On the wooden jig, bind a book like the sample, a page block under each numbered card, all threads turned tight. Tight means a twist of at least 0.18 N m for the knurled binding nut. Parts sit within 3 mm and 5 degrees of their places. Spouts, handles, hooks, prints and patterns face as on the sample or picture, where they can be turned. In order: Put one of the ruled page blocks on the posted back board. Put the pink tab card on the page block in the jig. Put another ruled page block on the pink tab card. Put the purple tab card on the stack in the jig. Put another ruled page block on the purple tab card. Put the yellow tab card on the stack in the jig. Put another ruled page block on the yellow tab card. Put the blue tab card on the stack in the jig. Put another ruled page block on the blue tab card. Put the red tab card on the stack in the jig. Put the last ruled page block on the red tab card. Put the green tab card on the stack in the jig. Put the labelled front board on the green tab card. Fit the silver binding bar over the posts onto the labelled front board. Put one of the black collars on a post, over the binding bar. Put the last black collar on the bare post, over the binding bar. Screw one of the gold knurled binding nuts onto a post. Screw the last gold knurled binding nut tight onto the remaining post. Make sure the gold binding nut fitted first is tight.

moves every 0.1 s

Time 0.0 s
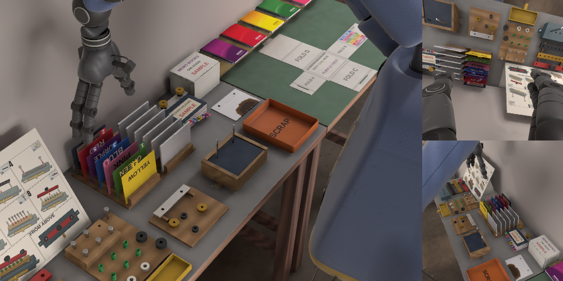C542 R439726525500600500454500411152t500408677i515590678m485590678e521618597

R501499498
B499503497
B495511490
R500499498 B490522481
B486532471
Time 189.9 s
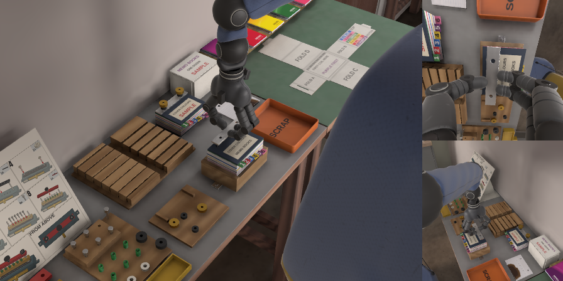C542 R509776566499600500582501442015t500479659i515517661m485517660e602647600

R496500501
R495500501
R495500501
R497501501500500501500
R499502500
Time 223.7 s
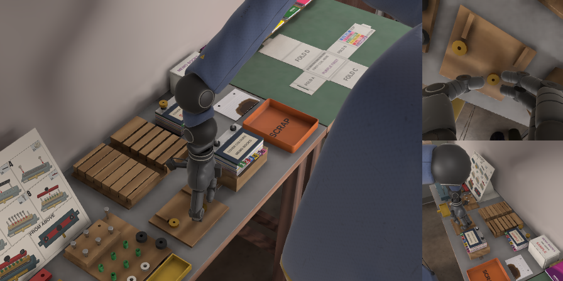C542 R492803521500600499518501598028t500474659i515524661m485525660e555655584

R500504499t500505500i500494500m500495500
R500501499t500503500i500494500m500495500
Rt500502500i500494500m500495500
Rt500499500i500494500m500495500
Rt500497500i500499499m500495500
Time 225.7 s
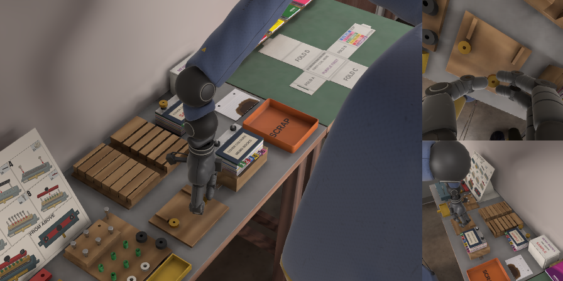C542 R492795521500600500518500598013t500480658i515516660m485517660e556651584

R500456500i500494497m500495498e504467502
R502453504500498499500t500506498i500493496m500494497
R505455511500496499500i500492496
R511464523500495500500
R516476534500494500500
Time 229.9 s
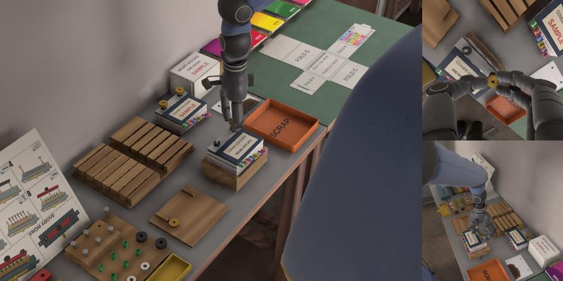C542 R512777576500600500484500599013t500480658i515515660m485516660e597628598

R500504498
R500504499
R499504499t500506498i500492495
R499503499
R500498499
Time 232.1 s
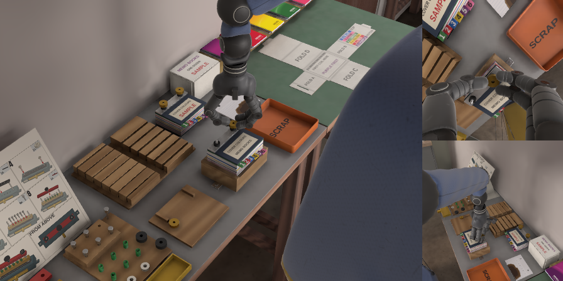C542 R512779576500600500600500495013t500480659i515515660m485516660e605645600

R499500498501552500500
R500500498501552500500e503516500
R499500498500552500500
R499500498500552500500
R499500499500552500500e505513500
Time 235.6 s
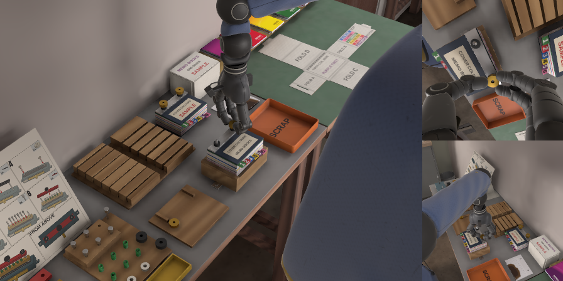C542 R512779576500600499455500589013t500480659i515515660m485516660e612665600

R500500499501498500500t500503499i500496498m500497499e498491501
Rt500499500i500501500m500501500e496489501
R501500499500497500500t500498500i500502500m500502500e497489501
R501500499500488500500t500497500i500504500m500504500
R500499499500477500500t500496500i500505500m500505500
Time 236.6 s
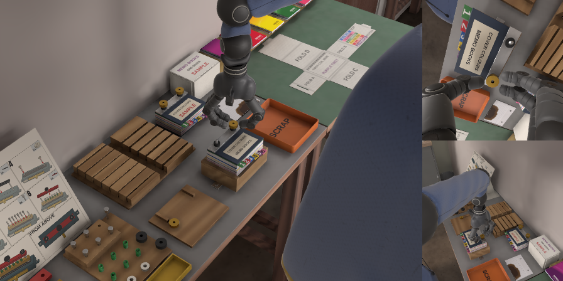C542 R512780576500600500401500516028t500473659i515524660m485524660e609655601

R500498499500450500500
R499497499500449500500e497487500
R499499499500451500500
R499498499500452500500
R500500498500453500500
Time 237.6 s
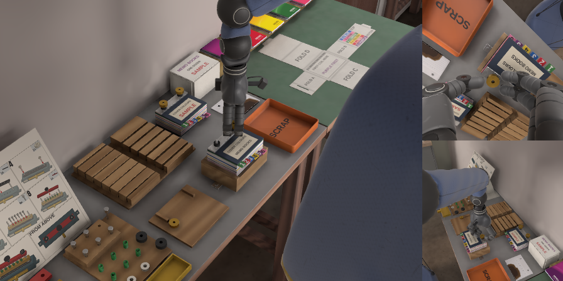C542 R512780576500600500507500400028t500473659i515524660m485524660e604644600

R499498499500448500500
R500498498500448500500
R500499498499448500500e492488498
R500499499500449500500
R500498499500448500500e492485498
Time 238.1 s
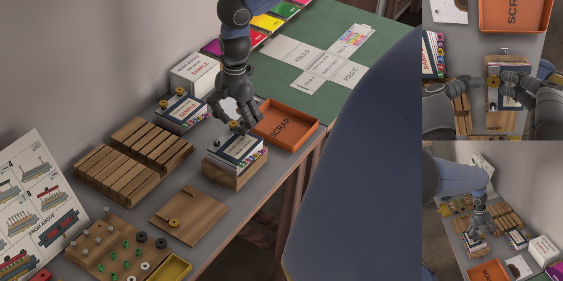C542 R512780576500600500584500446028t500473659i515524660m485524660e600636599

R500498498500448500500
R499498498499449500500e490486497
R500500498500448500500
R500498499500448501500e490485496
R501499498500448501500
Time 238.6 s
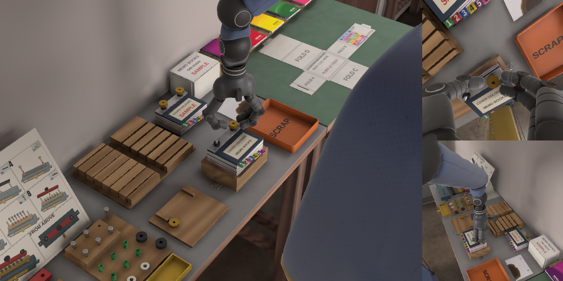C542 R512780576500600500593500536028t500473659i515524660m485524660e595628598

R501498498500449500500e488484495
R501499498500449500500
R499498499500448500500
R500499499500448500500e487484494
R500498499500449500500t500503500i500499500m500499500
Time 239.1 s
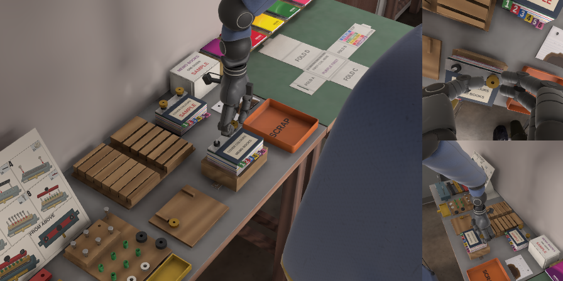C542 R512780576500600500527500596028t500474659i515524660m485524660e588619594

R500498498500455500500t500507500i500495500m500495500e493495497
R500498499500463500500e508509504
R501499499500477500500i500495500m500495500e513518507
R501499500500490500500t500498500i500495500m500495500e511518506
Ri500495500m500495500
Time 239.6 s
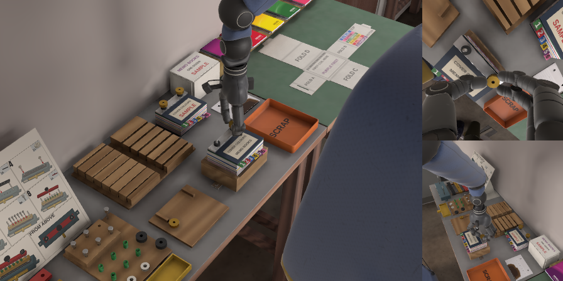C542 R512780576500600500481500598017t500478659i515518660m485518660e590621595

Ri500495500m500495500
R499499498500501500500t500501500i500501500m500500499
Rt500505498i500499499m500498499
R500499498t500508496i500496497m500496497
R500499499500507500500t500508496i500494497m500494497
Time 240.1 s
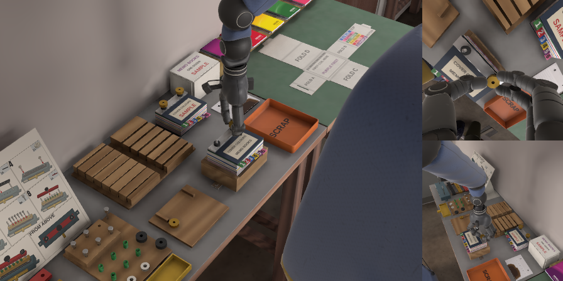C542 R512780576500600500482500598015t500479658i515516660m485516660e591622596

R500499499500518500500t500505498i500495498m500495498
R499498499500531500500t500506498i500495498m500494498
R499498498500542500500i500495498
R500498498500549500500t500508497i500494497m500493497
R500499498501551500500t500508496i500493496e510517504
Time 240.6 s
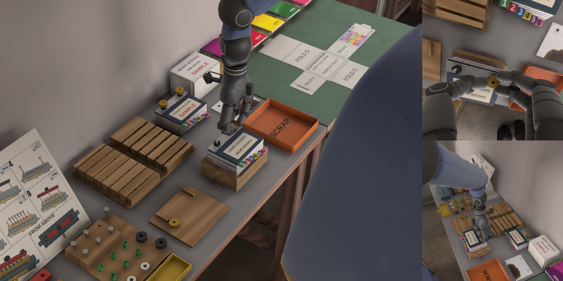C542 R512780576500600499548501588013t500480658i515515660m485515660e596628598

R499499498501552499500t500509496i500492496m500492496
R499498498500552499500
R499499499500552500500
R500499499501551500500e509516503
R500499499501551500500
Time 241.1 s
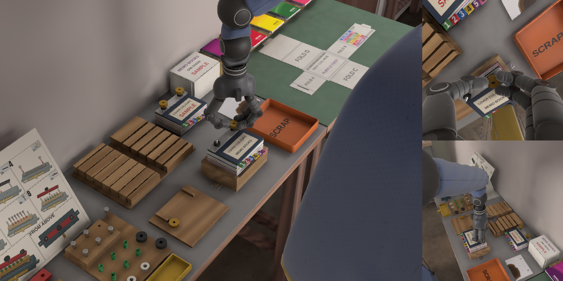C542 R512780576500600500599500514012t500481658i515515660m485515660e600637599

R499499498500552500500
R500499499500552500500e508517501
R500499499500552499500
R500499498501552499500
R500499498501551499500
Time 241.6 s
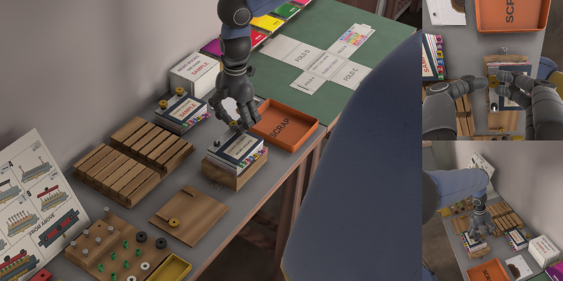C542 R512780576500600500570500429012t500481658i515515660m485515660e605645600

R500499498500551500500e506514501
R500499498500552500500
R500499498500552500500
R500499498500551499500e504514500
R500499498500551499500
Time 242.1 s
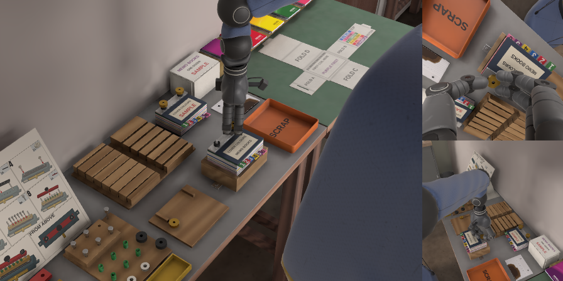C542 R512780576500600500485500401012t500481658i515515660m485515660e608652601

R499499498500551500500
R500499498500551500500e507513500
R500499498500552500500
R500499498500552499500
R499499498500551499500
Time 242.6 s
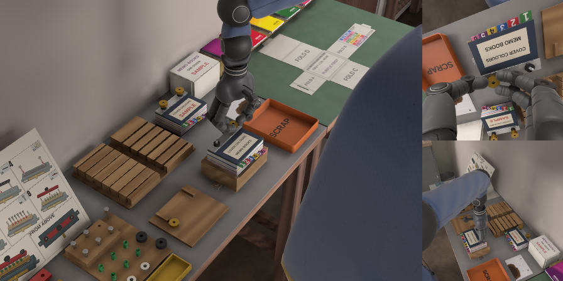C542 R512780576500600500412500453012t500481658i515515660m485515660e610658600

R499499499501550500500e502511499
R499499499501549500500
R500499498500549500500
R500499498500550500500e504511499
R500499499500550500500
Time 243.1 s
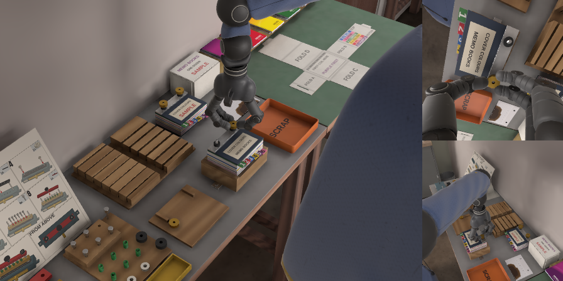C542 R512780575500600500408500539012t500481658i515515660m485515660e612664600

R499499499500549500500
R500499499501545500500e502503500
R500499499501537500500e495488501
R499499499500525500500e496481502
R499499499500513500500t500508497i500492496
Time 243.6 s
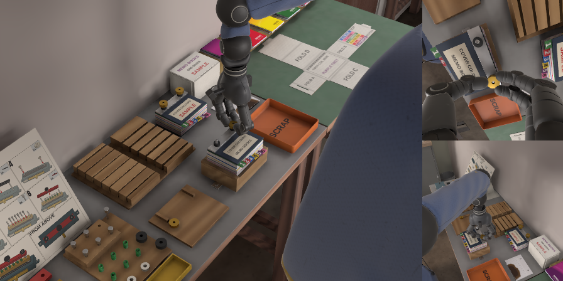C542 R512780575500600500450500587012t500480658i515515660m485515660e611662600

hold
R500499499
hold
Rt500504498i500495498m500496498
R500499499500499500500t500501500i500499500m500499500
R500499499500498500500t500499500i500501500m500501500
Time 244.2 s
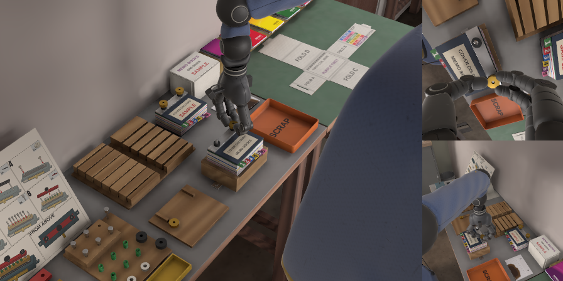C542 R512780576500600500451500587014t500479658i515515660m485515660e611661600

Rt500498500i500503500m500503500
R500499498500494500500t500497500i500504500m500504500
R500499499500484500500t500493501i500508500m500508500
R500499499500471500500t500494500i500509500m500509500
R500499499500459500500t500498500i500505500m500506500e498489501
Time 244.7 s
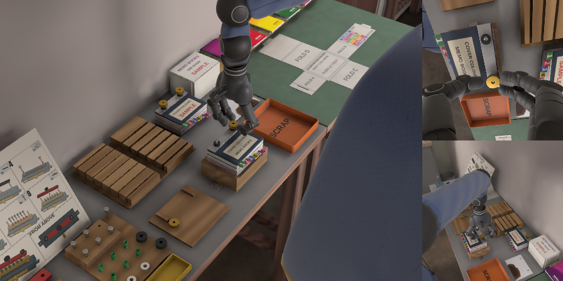C542 R512781576500600500427500568029t500472659i515524660m485524660e610660600

R500498498500452500500m500502500
R499498499500449501500
R499498499500449501500t500501500e497491500
R500499499500449500500
R500498499500448500500e493487500
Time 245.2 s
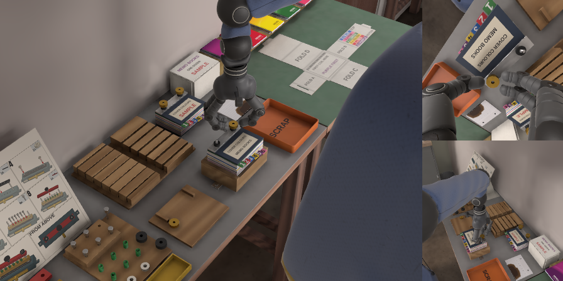C542 R512781576500600500401500484029t500474658i515525660m485525660e608653601

R500499499500449500500
R499498499500449500500
R499498499500449500500
R499498498500448500500e493486500
R500499498500449500500
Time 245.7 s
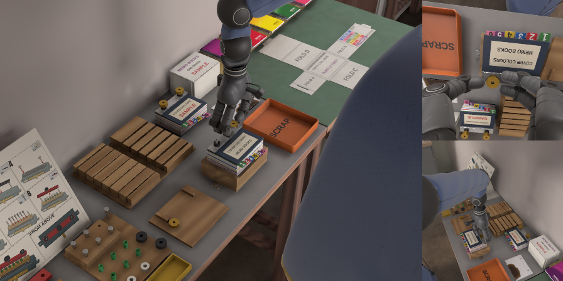C542 R512780576500600500454500411029t500474659i515525660m485525660e605647600

R499498499500448500500e492484499
R500499499500448500500
R499498499500449500500
R500499498499449500500e492488498
R499498498499449500500
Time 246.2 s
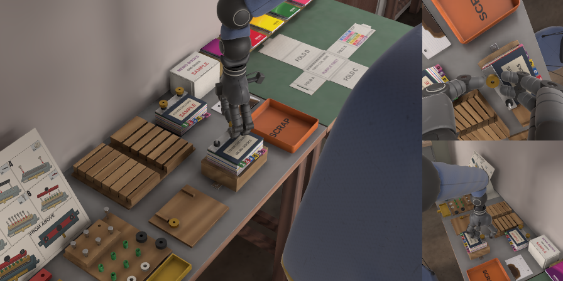C542 R512781576500600500544500410028t500474659i515525660m485525660e601639600

R500498499500449500500e492485498
R500498498500449500500
R499498498500448501500e491485497
R500500498500448501500
R500498499500449500500
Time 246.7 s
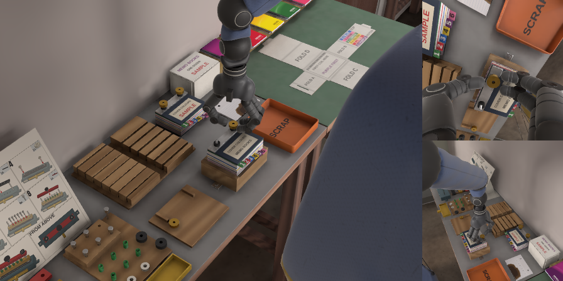C542 R512781576500600500598500481028t500474659i515525660m485525660e597631598

R501498498500449500500e489485496
R500498498500448500500
R500499498500449500500
R500498499500449500500e489485495
R501498499500449500500
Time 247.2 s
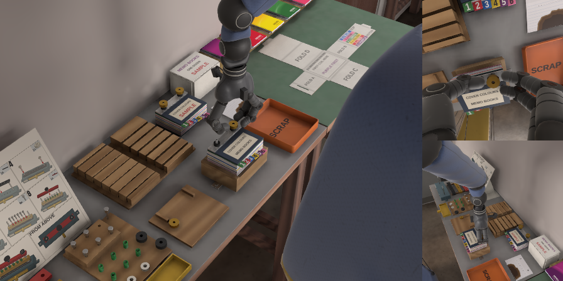C542 R512781575500600500574500567028t500474659i515525660m485525660e590622596

R500498499499448500500e488483494
R500499498499448500500
R500498499500448500500e484484492
R500498499500454500500t500505500i500495500m500495500e492492496
R500498499500463500500e505507503
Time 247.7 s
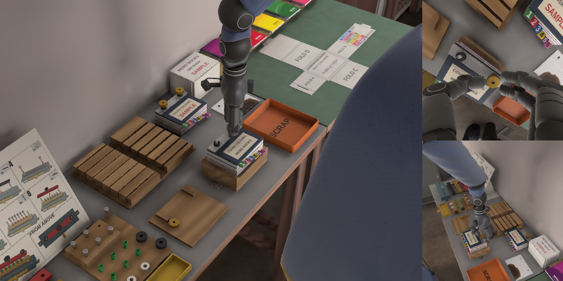C542 R512780575501600500495500600024t500476659i515523660m485523660e584614592

R501499499500476500500i500495500m500495500e514517508
R501499500500489500500t500498500i500495500m500495500e512518507
R500499499i500495500m500495500
Ri500495500m500495500
Ri500501500m500495500
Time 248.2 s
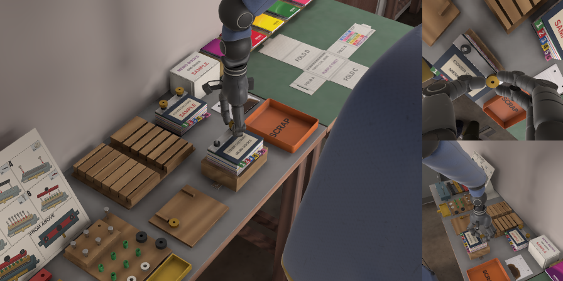C542 R512780576500600500480500598018t500476659i515517660m485516660e588618594

Ri500501500m500495500
Rt500503499i500498499m500499499
Rt500507498i500494498m500497498
Rt500510496i500492496m500494496
R499499498500506500500t500511494i500491495m500492495e509513505
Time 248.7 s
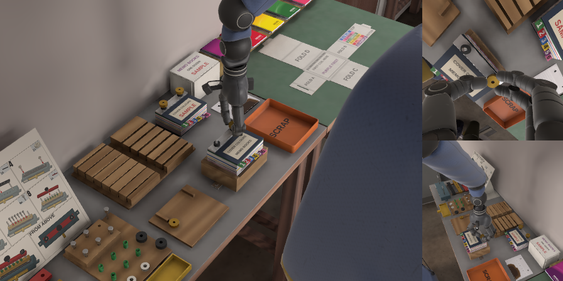C542 R512780575500600500480500598013t500479658i515516660m485514660e588619594

R499499498500517500500t500511494i500490495m500491495e518525509
R500499499500530500500t500511494i500490495m500490494
R500498499501542500500m500490495
R499498498501549500500t500513493i500488494m500488494
R499498498501552500500t500515492i500487493m500487493
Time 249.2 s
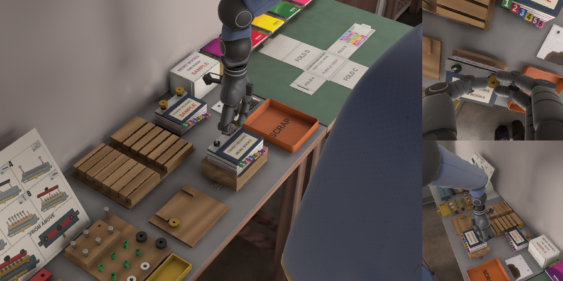C542 R512781575500600500545500589012t500480657i515515659m485514659e596629598

R499498498500551500500
R500499498500551499500t500517491i500485492m500484492e508517503
R500499498501552499500
R499499498501552499500
R499499498501552500500e507517502
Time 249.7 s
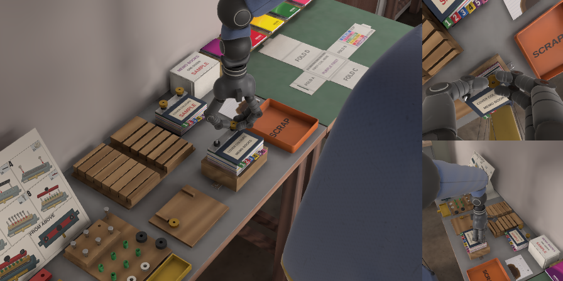C542 R512780575500600500599500517011t500481658i515514660m485514660e601638600

R500499499500551500500
R500499499500551499500
R500499499500552499500
R499499498500552499500e504514501
R499499498500551499500
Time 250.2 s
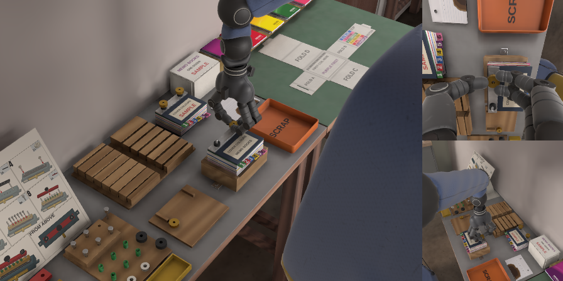C542 R512780576499600500573500431011t500481658i515514660m485514660e605646600

R499499498500550499500
R500499498500548499500e501509500
R500499498500547499500e501502500
R500499498500548499500
R500499498500550500500
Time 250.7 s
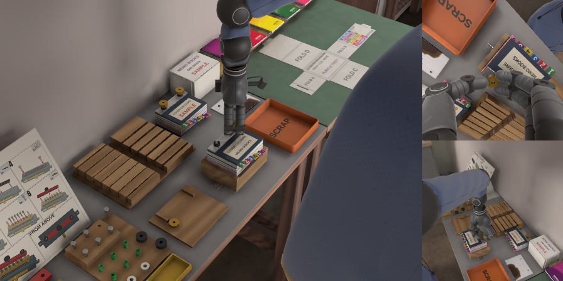C542 R512781576500600500494500400011t500480658i515514660m485514660e606650601

R500499498500551500500e505514500
R500499498500551500500
R500499498499552500500
R500499498499552500500e507513500
R500499498500552500500
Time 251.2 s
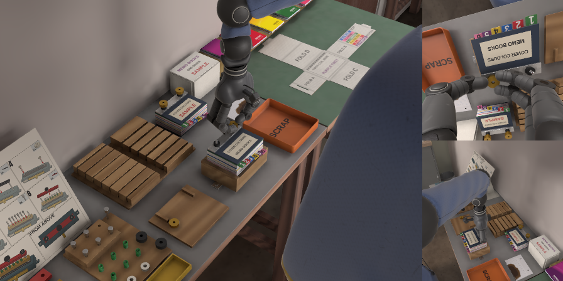C542 R512781576500600500416500445011t500480658i515514660m485514660e609656601

R500499498500552500500
R500499498500551500500e506514499
R500499498500551500500
R500499498500550500500
R500499498500549500500e505512499
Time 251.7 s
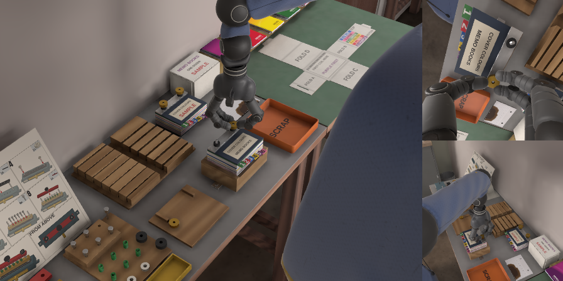C542 R512781576501600500406501533011t500481658i515514660m485514660e611663600

R500499498501549500500
R500499498501548500500e505505500
R500499498501541501500e501493501
R500499498501530501500e498482502
R500499498501516500500
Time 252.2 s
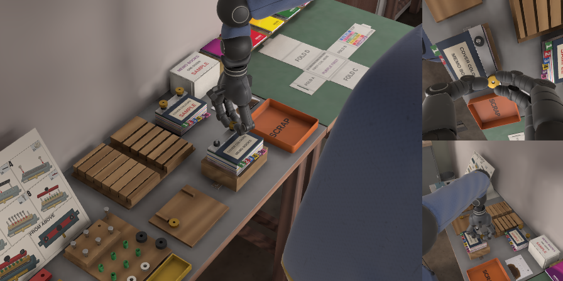C542 R512781575500600500449500586011t500481658i515514660m485514660e611661600

R500499498500505500500t500513493i500487493m500487493
hold
Rt500515492i500486492m500486492
Rt500511494i500489494m500489494
Rt500503499i500497499m500497499
R500499498501499500500t500499500i500501500m500501500
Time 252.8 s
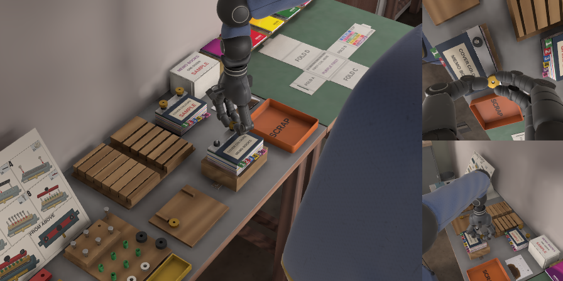C542 R512781575500600500450500587012t500480658i515514660m485514660e611660600

Rt500498500i500502500m500502500
R500500498500496500500t500497500i500503500m500503500
R500500499500487500500t500496500i500505500m500505500
R500499499500475500500t500493500i500509499m500510499e498495500
R499498499500463501500t500497500i500509499
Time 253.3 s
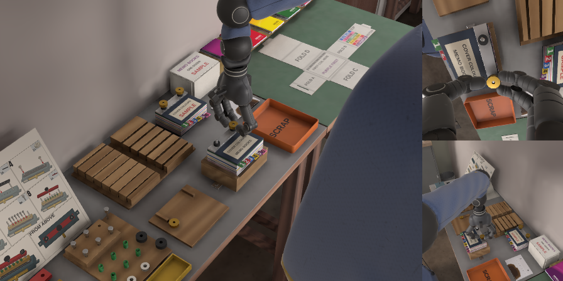C542 R512781575500600500434500575024t500475658i515521660m485520660e610659600

R499498499500454501500i500504500m500505500e498488501
R500499499500449500500m500501501
R499497499500448500500t500501501
R500498499500449500500i500499500m500499500e495489500
R500499499500449500500
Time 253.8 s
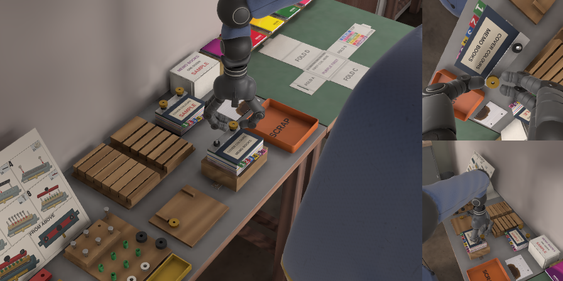C542 R512781575500600500400500497029t500474659i515525660m485525660e608653601

R500499499500449500500
R499498499500449500500
R499498499500448501500e494484500
R499498499500449500500
R499498499500449500500
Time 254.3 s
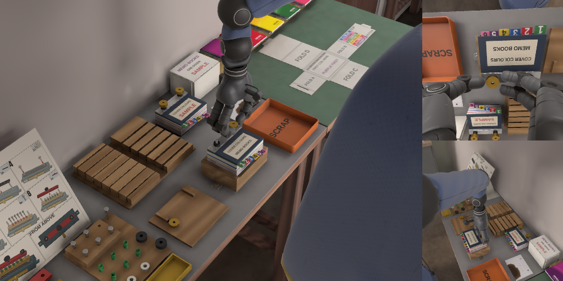C542 R512781576500600500442500419028t500474659i515525660m485525660e605645600

R499499499500449500500e493488499
R500499499500448500500
R500498498500448500500
R500498498499448500500e492487498
R500498499500449500500
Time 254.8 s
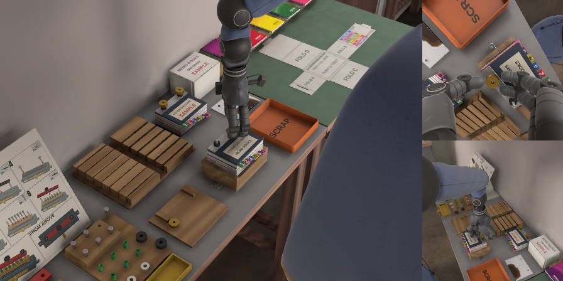C542 R512781575500600500530500405028t500474659i515525660m485525660e601638600

R499498499500449500500e492485498
R499498498500449500500
R500499498500449500500e490485497
R500499498500449500500
R500498498500449500500e489484496
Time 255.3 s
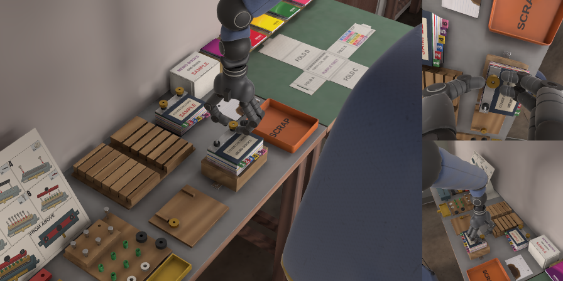C542 R512781576501600500594500466028t500474659i515525660m485525660e595630598

R500498498499448500500
R500498499499448500500
R500499498500449500500e488485495
R500498498500449501500
R501498498500449500500e488484494
